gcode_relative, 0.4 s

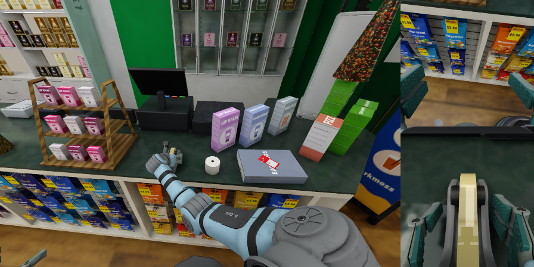R 625 -311 32, 56 -55 -62, -71 -71 0, 77. L 527 234 72, 62 -53 -58, -62 -78 5, 120. Camera 88 -56 596, 63 -52 -58, -64 -77 0

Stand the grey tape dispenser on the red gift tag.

T1 G91 G1 X0.0 Y0.0 Z0.0 A0.0 B0.0 C0.0 S49.4
